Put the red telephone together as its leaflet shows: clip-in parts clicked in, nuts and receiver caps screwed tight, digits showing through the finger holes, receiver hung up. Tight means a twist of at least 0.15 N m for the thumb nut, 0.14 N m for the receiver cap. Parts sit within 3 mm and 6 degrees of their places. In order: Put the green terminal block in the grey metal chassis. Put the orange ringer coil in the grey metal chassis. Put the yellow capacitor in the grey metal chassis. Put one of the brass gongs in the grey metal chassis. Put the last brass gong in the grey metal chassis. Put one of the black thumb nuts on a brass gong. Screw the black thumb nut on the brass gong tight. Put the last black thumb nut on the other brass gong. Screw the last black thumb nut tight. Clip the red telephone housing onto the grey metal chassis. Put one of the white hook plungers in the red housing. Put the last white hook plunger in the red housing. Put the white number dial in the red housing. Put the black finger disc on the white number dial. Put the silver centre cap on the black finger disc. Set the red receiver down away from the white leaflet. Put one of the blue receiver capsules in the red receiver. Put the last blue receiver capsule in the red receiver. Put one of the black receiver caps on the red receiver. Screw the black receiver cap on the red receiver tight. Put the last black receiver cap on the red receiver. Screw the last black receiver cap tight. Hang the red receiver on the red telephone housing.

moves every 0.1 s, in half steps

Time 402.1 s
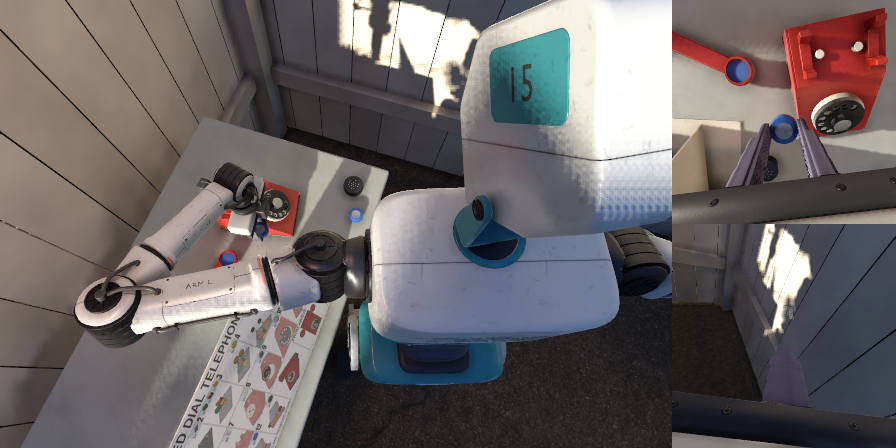C569 R666736413454549574575475562000e688683291 L451737338500600501520499598038e421645272

L415516440498530500500
L406528459498530502500e520482453
L407540472500526502500
L436550485500518502500
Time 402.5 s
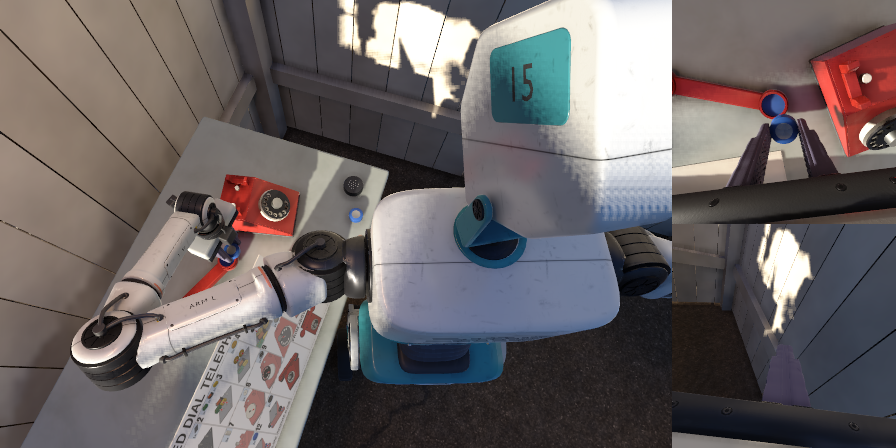C569 R666736413454549574575475562000e688683291 L434741328501600500538500592038e426640261

L469554493500512502500
L490536498
L498514500
L500504500
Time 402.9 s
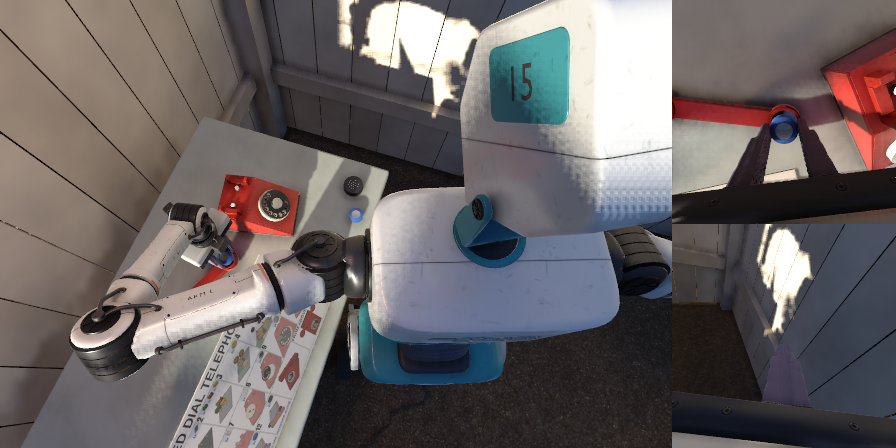C569 R666736413454549574575475562000e688683291 L427750326500600500545500589038e425641265

hold
hold
hold
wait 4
L500504502
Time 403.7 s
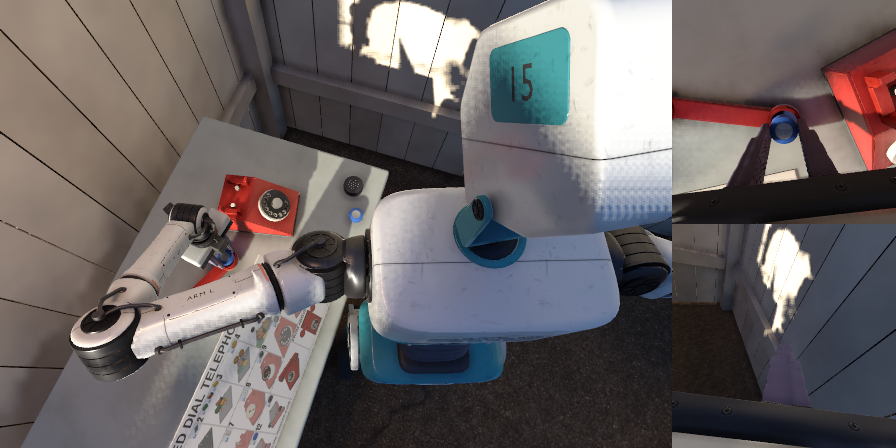C569 R666736413454549574575475562000e688683291 L427751327500600500545500589038e424641265

L500510502
L498514502
L498514500
L500512500
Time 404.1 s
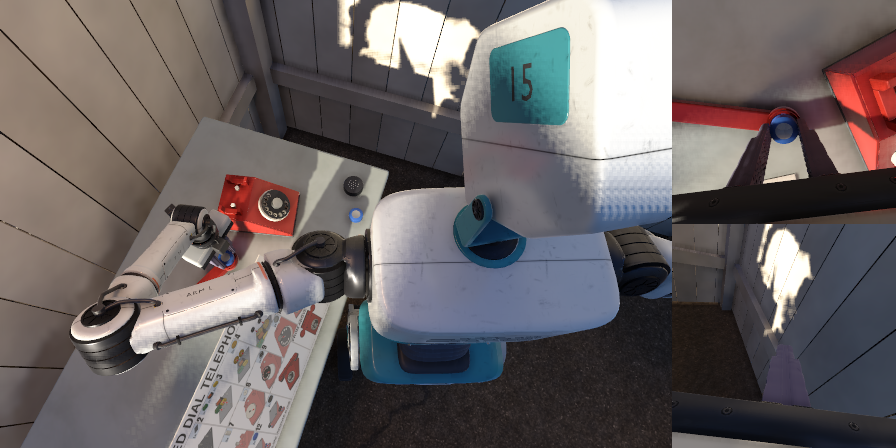C569 R666736413454549574575475562000e688683291 L427754327500600500545500589038e424641266

L500510500
hold
hold
L500508500
L500514500
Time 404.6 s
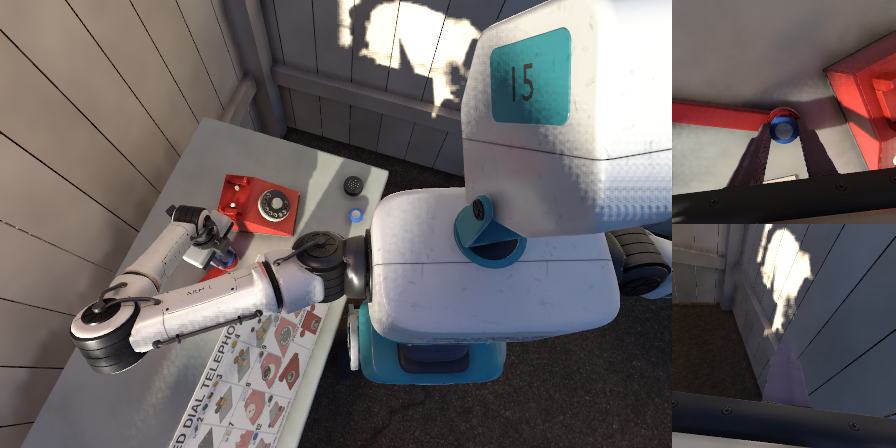C569 R666736413454549574575475562000e688683291 L427754327500600500545500589038e423642267

L500518500
L500522500
L500524500
hold
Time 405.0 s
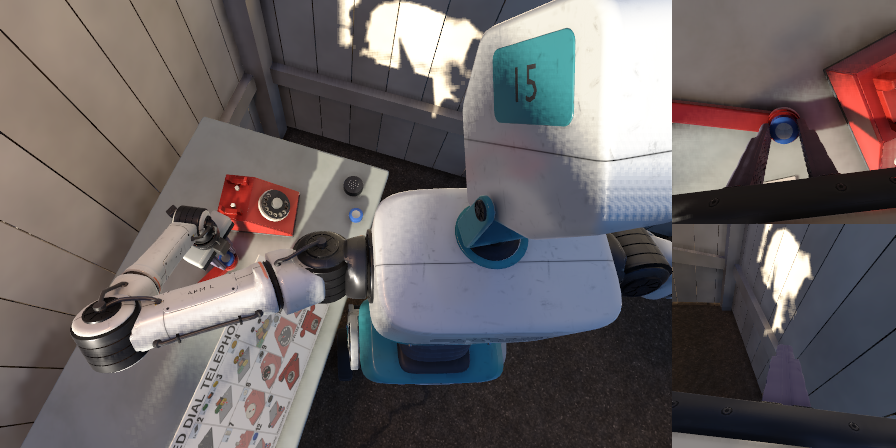C569 R667736413454548575575475562000e688683291 L427755327499600500545500589038e423642268

hold
hold
L502514500
L502508500
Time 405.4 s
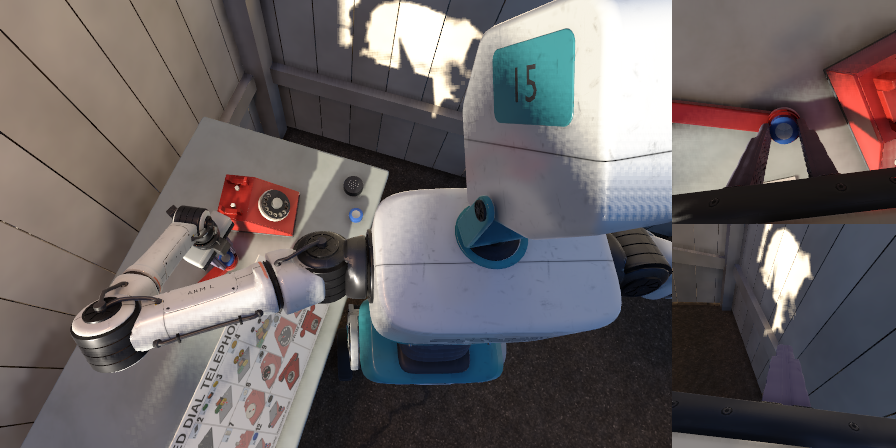C569 R667736413454549575575475562000e688683291 L427755327499600500545500589038e423642268

L502504500
L502500500
hold
hold
L500500502500500498516
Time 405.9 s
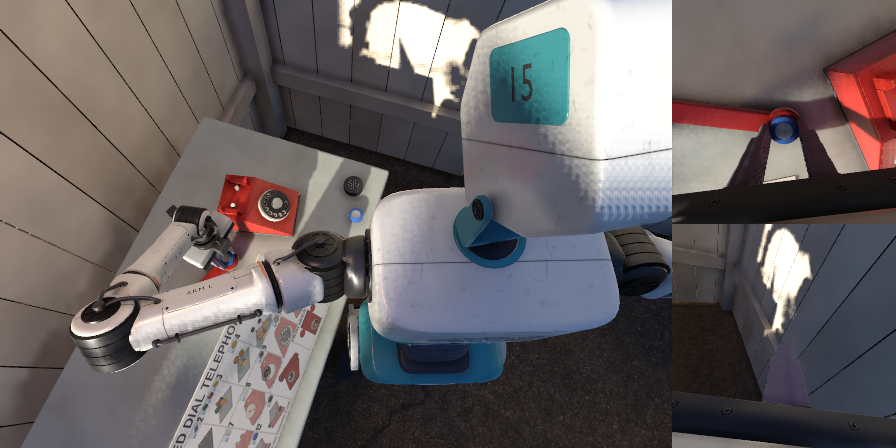C569 R666736413454549574575475562000e688683291 L427755327500600500545500589038e423641267

hold
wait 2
L500500500500500500500
hold
hold
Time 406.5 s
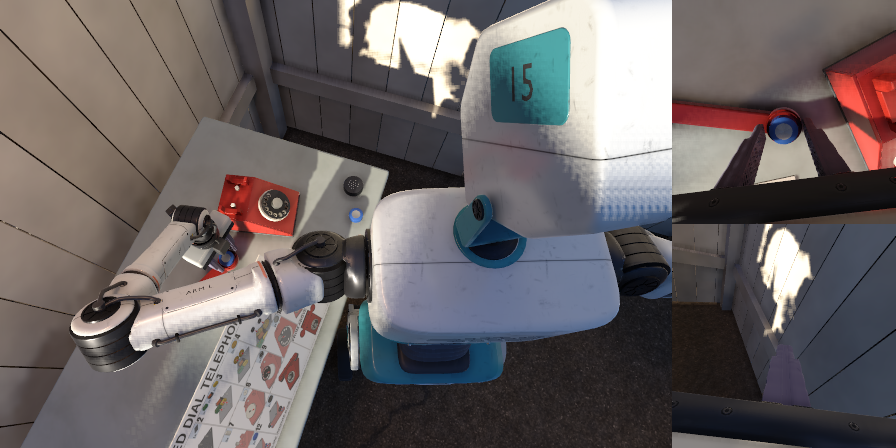C569 R666736413454549574575475562000e688683291 L427755327500600500545500589054e423642268

L506472501500496500500e507498481
L515446505498492502506e511496473
L540438513497484504500
L567446524495476505500
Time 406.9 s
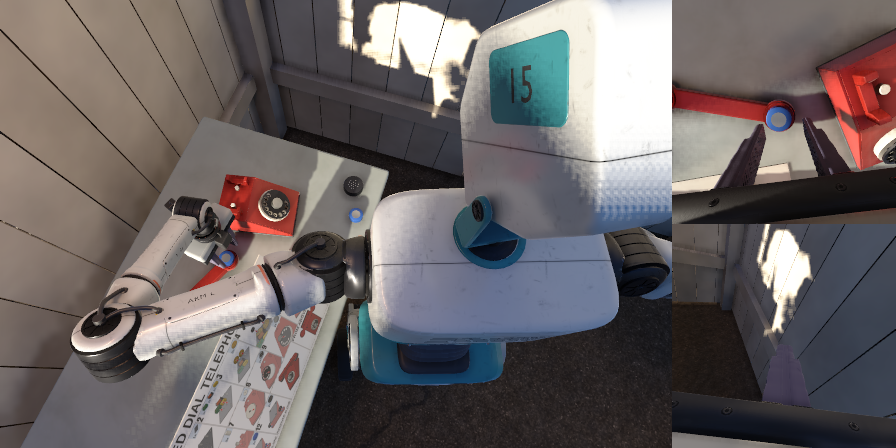C569 R666736413454549574575475562000e688683291 L431745328499600499539501592060e425641264

L582458531495472507500
L589472534495470507500
L590482534497466508500
L588486532497466508500
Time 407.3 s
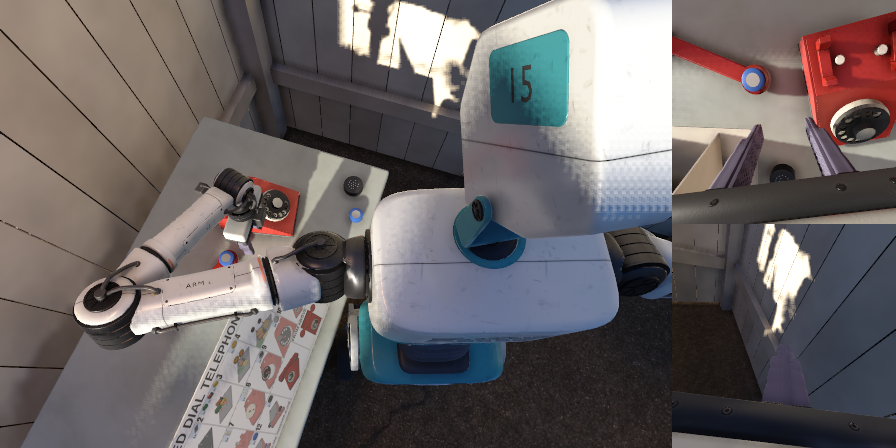C569 R666736413454549574575475562000e688683291 L450738335494600495517507598060e420646277

L586490531497466508500
L584492531499464508500
L584492531499464508500
L582492531498466510500e516544629
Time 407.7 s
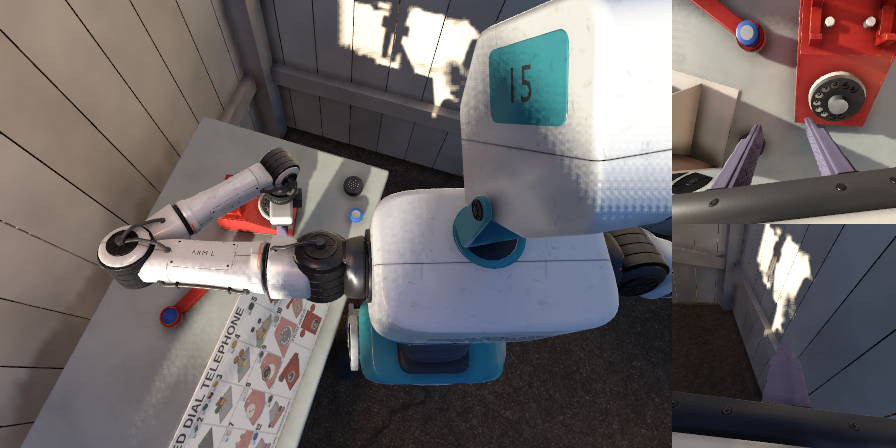C569 R666736413454549574575475562000e688683291 L469736342489599491490508599060e418658303

L582492531498466510500e534542632
L584492531500466510500e547538628
L586496529500466510500
L588496534500466510500
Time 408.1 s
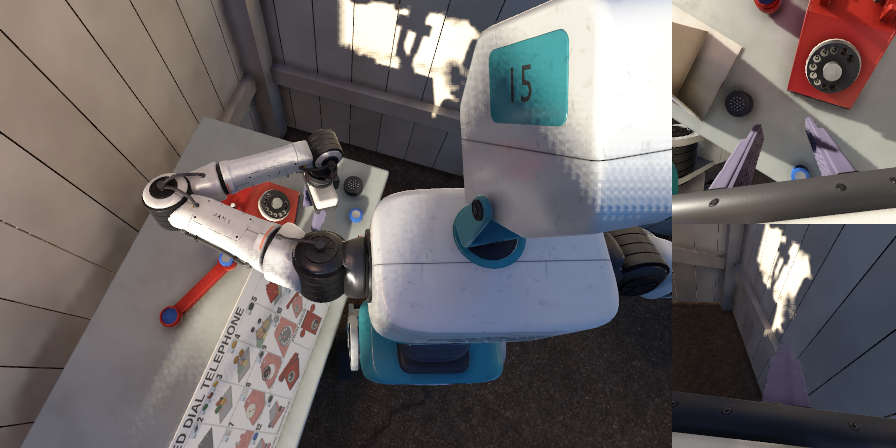C569 R666736413454549574575475562000e688683291 L487734349483598486465507593060e428666331

L593502535500468510500e582522610
L594512533500470510500e590506601
L586532531502472511500e587498584
L572550527503474509500e579510560
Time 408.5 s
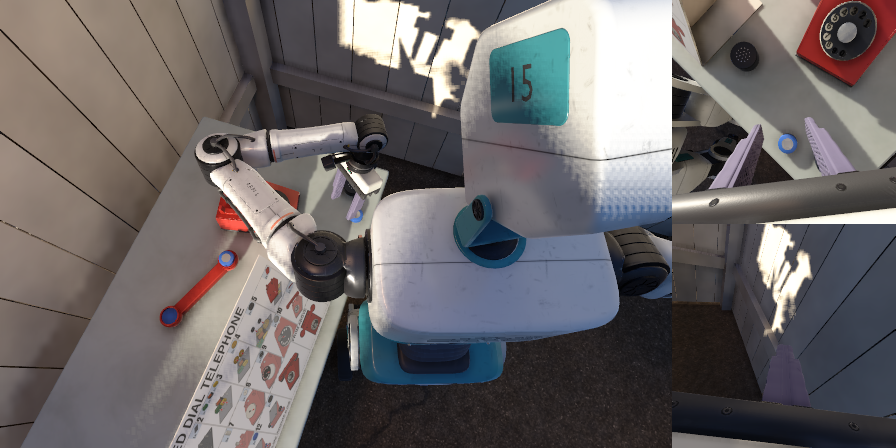C569 R666736413454549574575475562000e688683291 L507737356478596482444503583060e448669354

L546562516503482507500e551524531
L519562505502490502500e525528508
L506540501
hold
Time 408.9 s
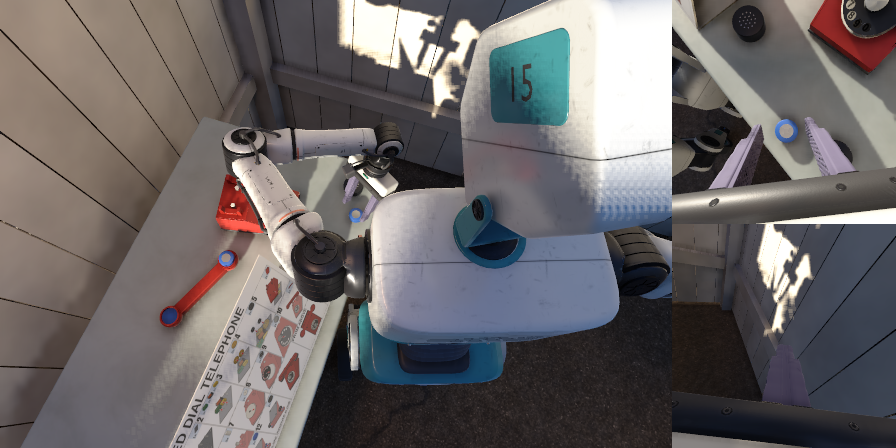C569 R666736413454549574575475562000e688683291 L513749358477595480436500577060e456674358

hold
hold
L498530502502498500500
L497558504
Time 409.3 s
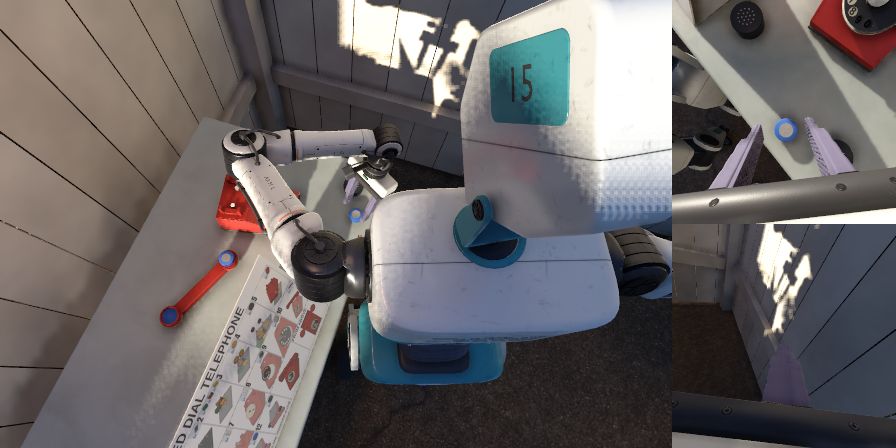C569 R666736413454549574575475562000e688683291 L513752359477596481436500577060e456675357

L498550502
L500528500
L502516500
L500510500
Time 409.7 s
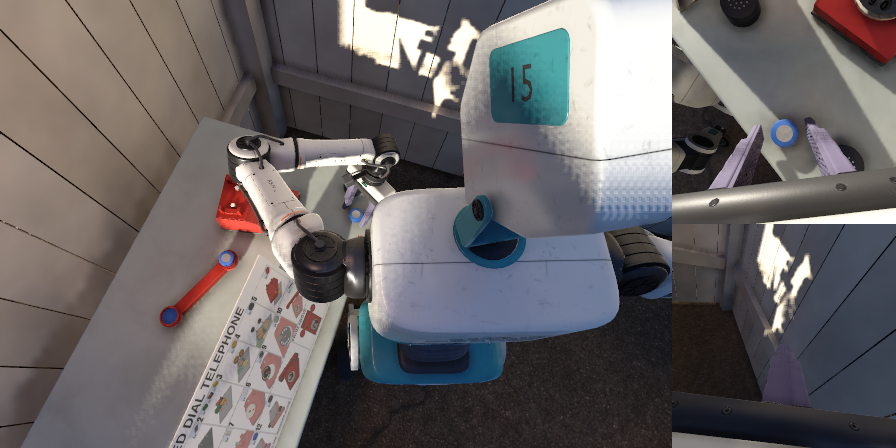C569 R666736413454549574575475562000e688683291 L513760359477596481436500576060e457678357

L500506500
hold
hold
L500500500500500498460
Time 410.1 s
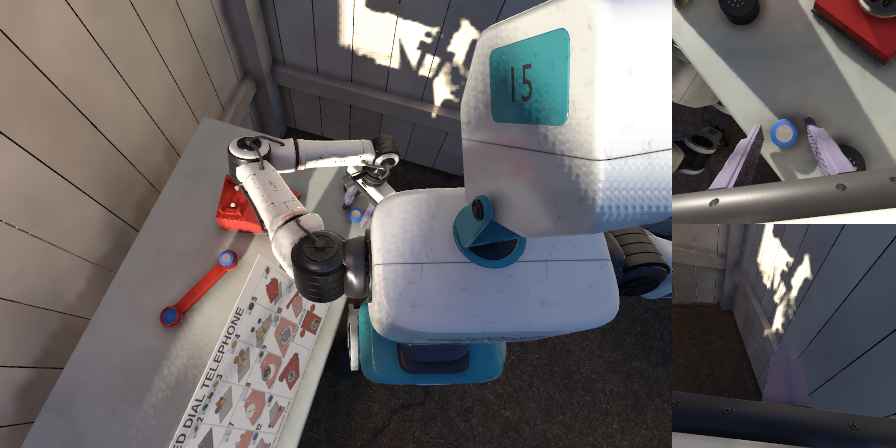C569 R666736413454549574575475562000e688683291 L513760359477596481436500576060e457679357

L500500500500500498460
L500500500500500500460
hold
L500500500500500500460
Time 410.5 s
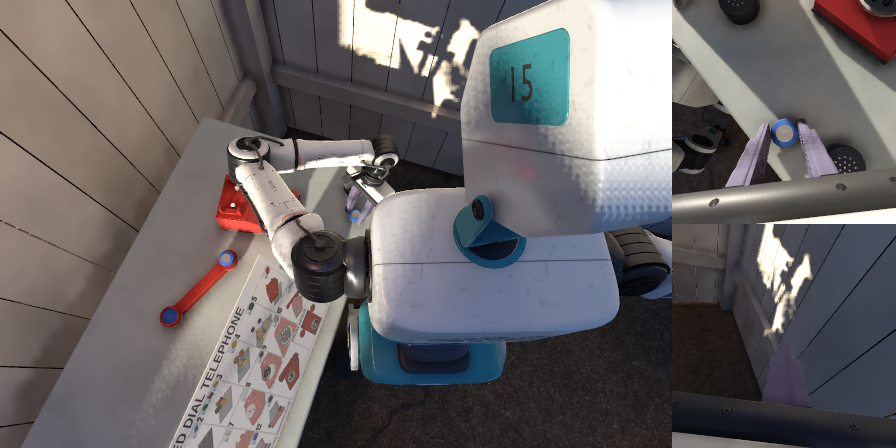C569 R666736413454549574575475562000e688683291 L513760359478596481436500576038e456679356

L500500500500500500461
hold
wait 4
L498470500
L494438499
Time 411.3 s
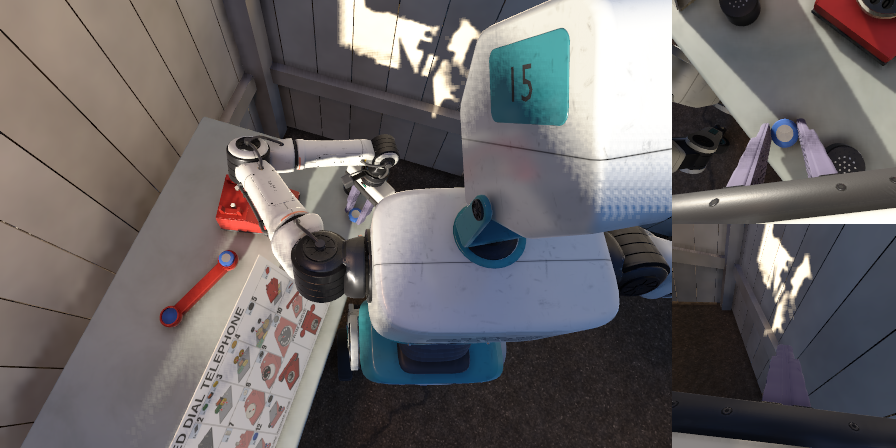C569 R666736413454549574575475562000e688683291 L513758359478596481436500577037e456678356

L482416497
L465408492500502502500
L441418490
L422436484498502502500
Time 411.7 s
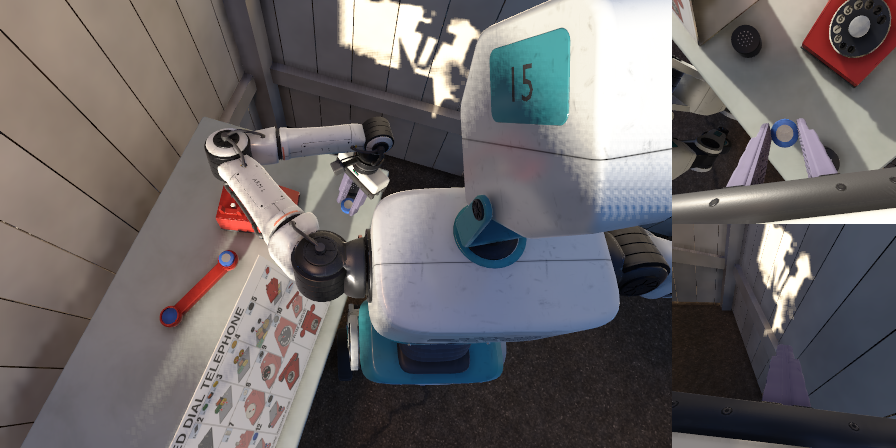C569 R666736413454549574575475562000e688683291 L505739358477596483436499577037e447668353

L406458482498502500500
L398476480
L396490480498502502500
L396500480500504502500
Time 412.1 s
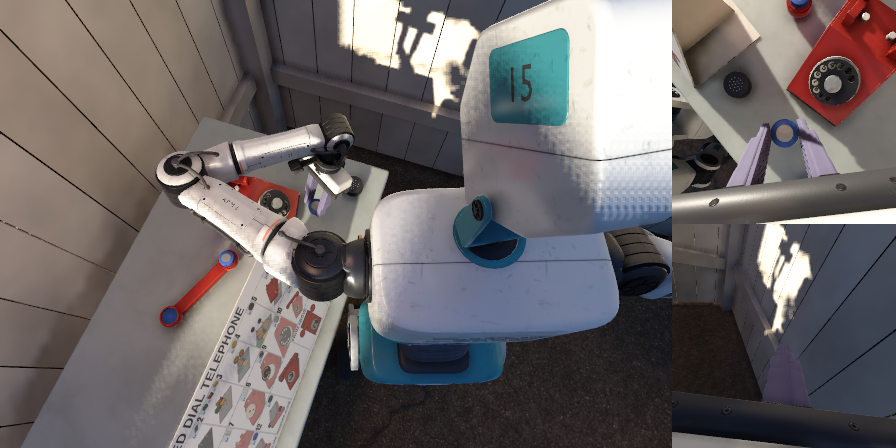C569 R666736413454549574575475562000e688683291 L484733353478596482437500578037e430662335

L396504480
L396506478500502502500
L397506472
L398506466500504502500
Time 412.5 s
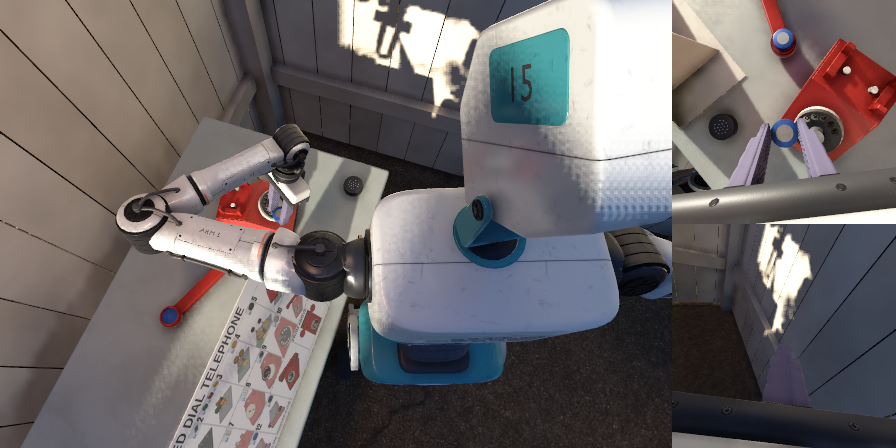C569 R666736413454549574575475562000e688683291 L461734348477596482439500579037e420658312

L401506460
L404506455500504500500
L408506447e501478391
L411504442500502502500e510484394
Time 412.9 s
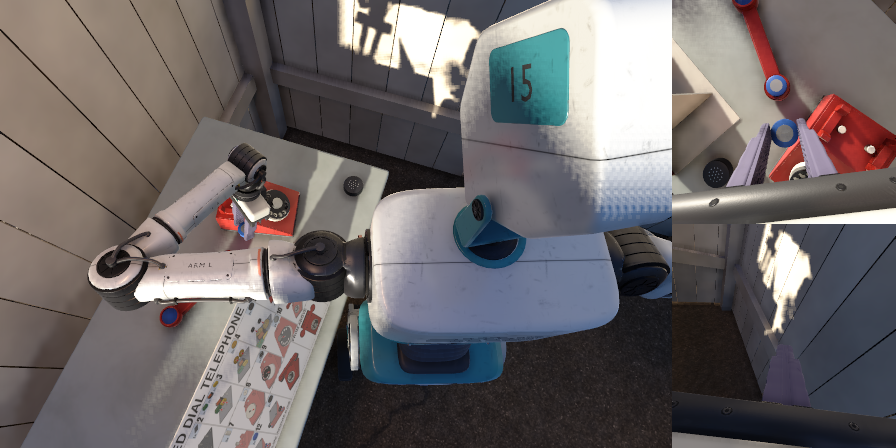C569 R666736413454549574575475562000e688683291 L439736338477596483441500581037e418653287

L416504437500502502500e519480394
L421506429500504500500
L424506424
L428504422
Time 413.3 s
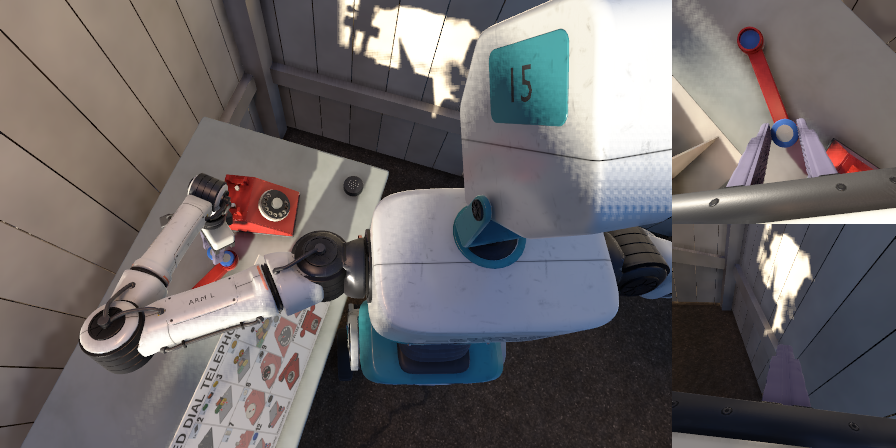C569 R666736413454549574575475562000e688683291 L422737323477596484443500582037e424647264

L431504421500502502500e542478420
L433506419500504502500e545482429
L431510419e543482442
L431512419498502500500e539484450
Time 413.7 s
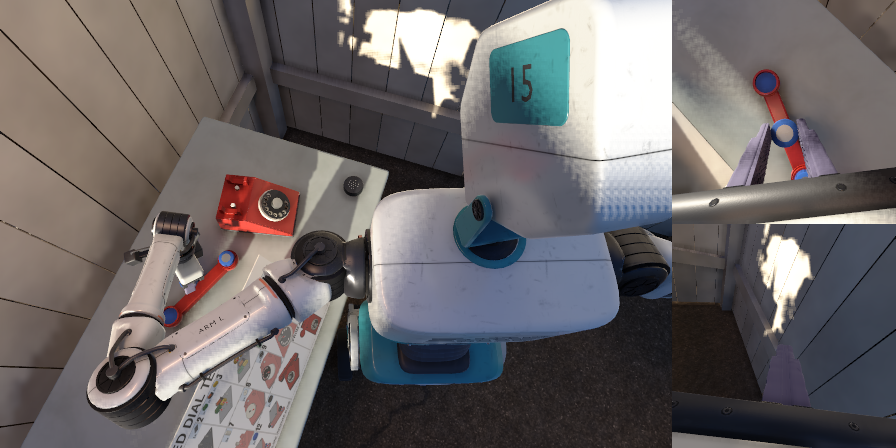C569 R666736413454549574575475562000e688683291 L408738307476596484444500583037e433643248

L435520422e531490465
L440530427500502500500e523494476
L456542448e508506489
L477546472e496516501
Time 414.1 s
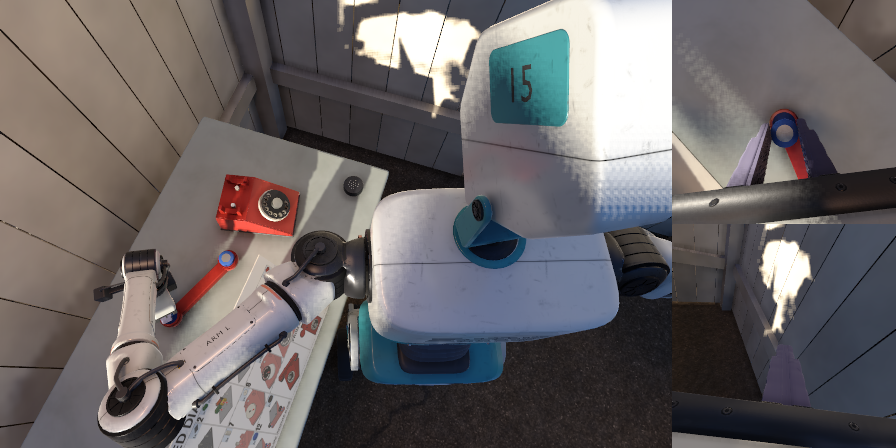C569 R666736413454549574575475562000e688683291 L394745290476596484445500584037e438642242

L492532490
L498514498
hold
hold
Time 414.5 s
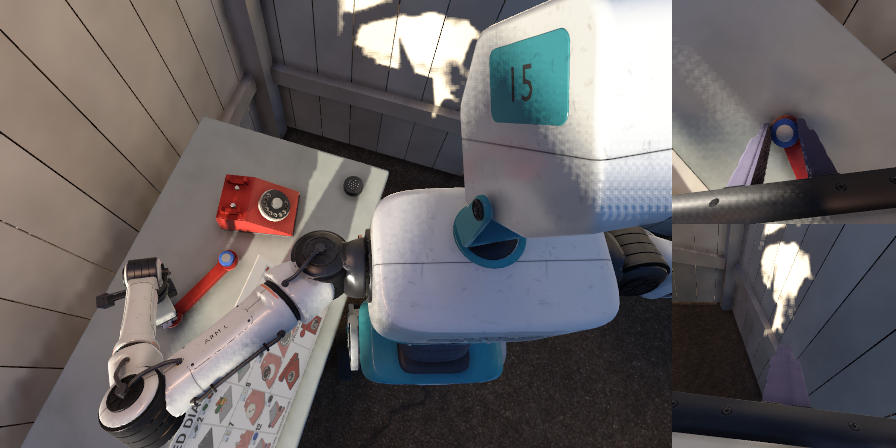C569 R666736413454549574575475562000e688683291 L392750288476596484445500584037e437644243

hold
L500506502
L499512504500500502500
L499514504
L500514502
